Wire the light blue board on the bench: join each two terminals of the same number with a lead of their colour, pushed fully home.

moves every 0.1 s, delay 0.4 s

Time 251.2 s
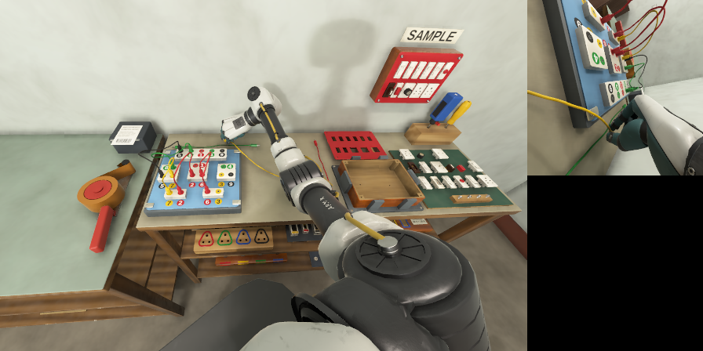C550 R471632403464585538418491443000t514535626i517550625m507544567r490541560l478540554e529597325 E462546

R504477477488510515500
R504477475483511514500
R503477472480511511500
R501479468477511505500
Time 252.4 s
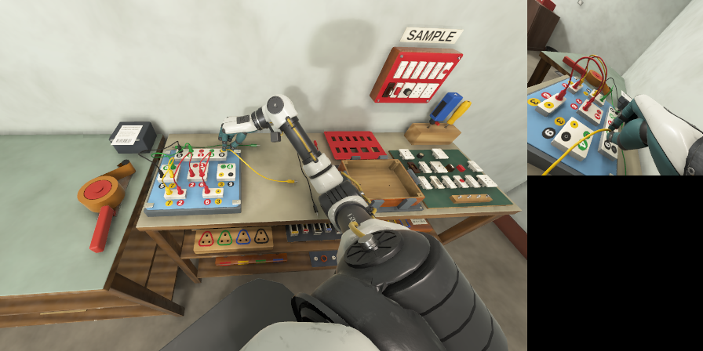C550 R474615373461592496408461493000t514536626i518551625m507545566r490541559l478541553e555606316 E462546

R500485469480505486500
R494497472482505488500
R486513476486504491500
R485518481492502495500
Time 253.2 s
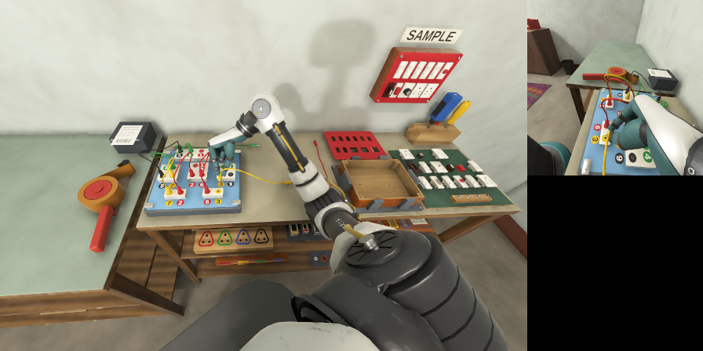C550 R472613345490585449402499518000t514536626i518551625m507545566r490541559l478541553e546611313 E462546

R500498499
hold
hold
hold
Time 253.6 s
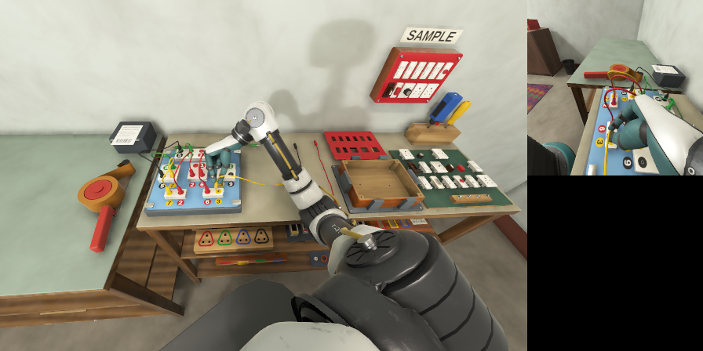C550 R470617342491585448402500518000t514536626i518551625m507545566r490541559l478541553e543614310 E462546

R498499499500500495500
R497500500500500489500
R496500500500500487500
R497501500500501489500
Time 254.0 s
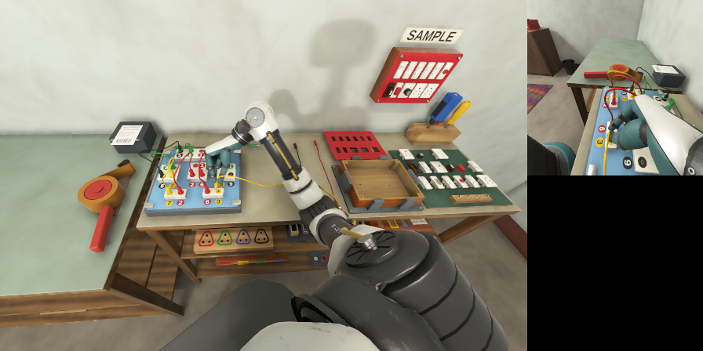C550 R471617342491585448402500518000t514536626i518551625m507545566r490541559l478541553e543614310 E462546

R499500499500501493500
hold
hold
hold
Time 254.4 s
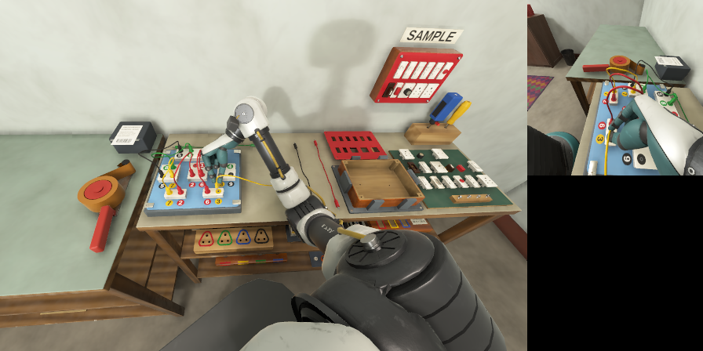C550 R470617343502585447403514518000t514536626i518551625m507545566r490541559l478541553e534615310 E462546

R500499499
hold
hold
hold
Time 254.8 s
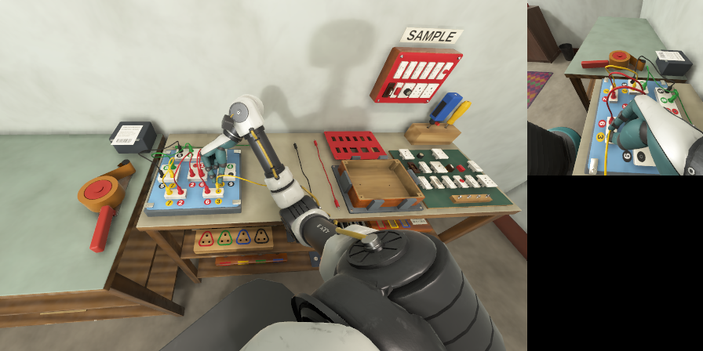C550 R470618343505585447403518519000t514536626i518551625m507545566r490541559l478541553e530615310 E462546

hold
hold
hold
hold
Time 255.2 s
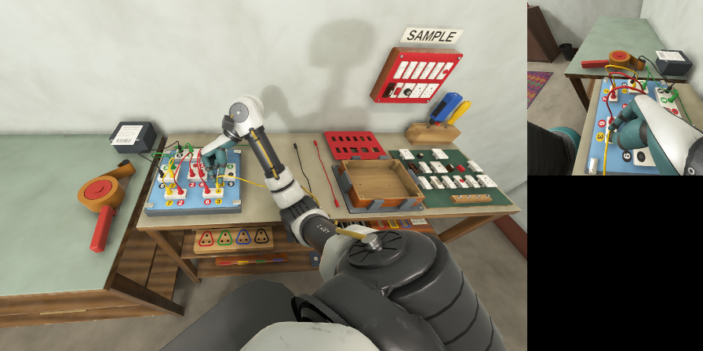C550 R470618343505585447403518519000t514536626i518551625m507545566r490541559l478541553e531615310 E462546

hold
hold
hold
hold
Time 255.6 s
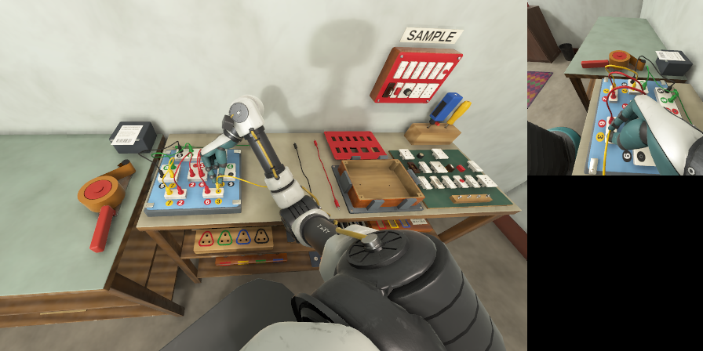C550 R470618343505585447403518519000t514536626i518551625m507545566r490541559l478541553e531615310 E462546

hold
hold
hold
R500496498
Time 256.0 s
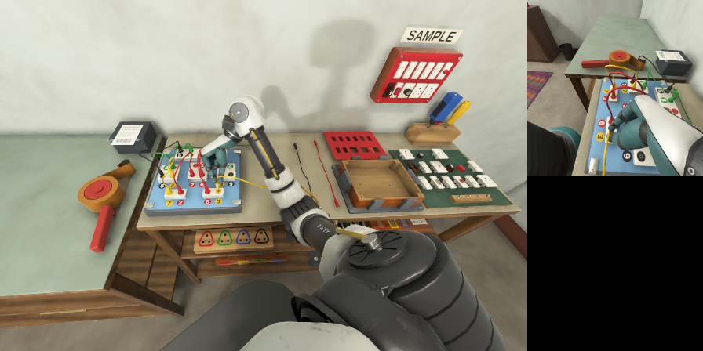C550 R470618343505585447403518519000t514536626i518551625m507545566r490541559l478541553e531615310 E462546

R500493498
R500492499500500501500
R500492499
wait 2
R500498499
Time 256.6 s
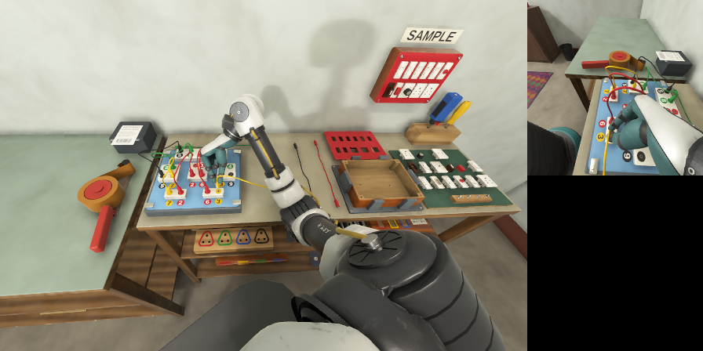C550 R470617343505585447403518519000t514536626i518551625m507545566r490541559l478541553e531614310 E462546

hold
hold
hold
hold
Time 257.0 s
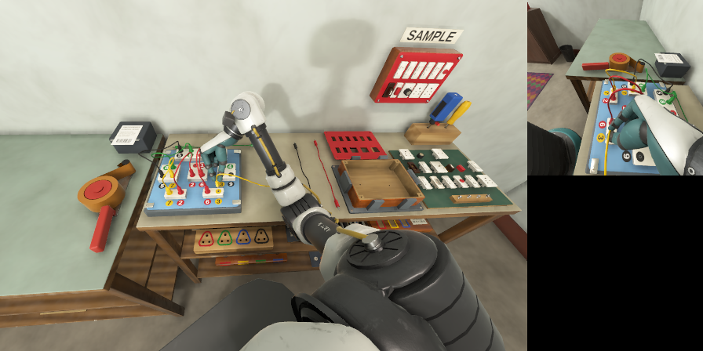C550 R470615343505585447403517519000t514536626i518551625m507545566r490541559l478541553e531614311 E462546

hold
R500496498
R500494498
R500492499
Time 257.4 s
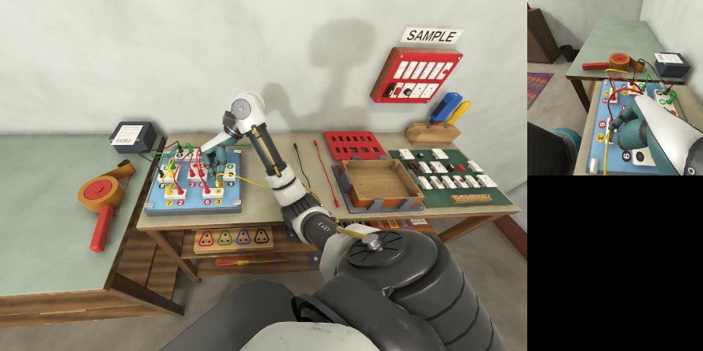C550 R470615343504585447403517519000t514536626i518551625m507545566r490541559l478541553e531614311 E462546

R500492499501501501500
hold
R501497498500500500500
R500498499
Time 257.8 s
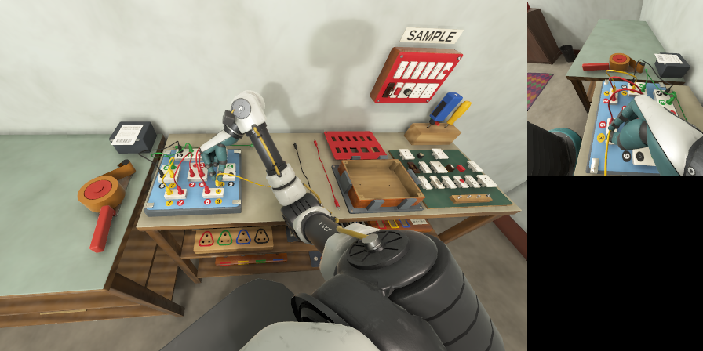C550 R470614343504585447403517519000t514536626i518551625m507545566r490541559l478541553e531614311 E462546

hold
hold
R500499498
hold
